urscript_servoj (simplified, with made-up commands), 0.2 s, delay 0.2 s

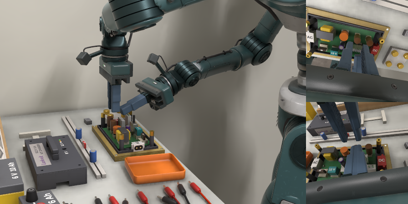R joints 25 15 -69 89 -1 -19 32, 441 130 76, 55 75 -36, 81 -59 1, 0. L joints 70 38 -92 95 -108 76 -76, 457 162 93, 1 -1 -100, 70 -72 1, 18. Torso joints 509. Base. Camera -40 1138 451, 35 -89 -30, -93 -38 3
right: servoj([0.4394, 0.2565, -1.1972, 1.5505, -0.0195, -0.3397, 0.5533])
right: rq_move(255)
left: servoj([1.2196, 0.6623, -1.6135, 1.6593, -1.8796, 1.3324, -1.3305])
left: rq_move(214)
set_torso([0.509])
set_base([0.000, 0.000, 0.0000])

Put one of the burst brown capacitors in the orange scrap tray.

right: servoj([0.4364, 0.2523, -1.1957, 1.5388, -0.0229, -0.3314, 0.5526])
left: servoj([1.2082, 0.6567, -1.6177, 1.6412, -1.8847, 1.3172, -1.3400])
set_base([0.000, 0.000, 0.0001])
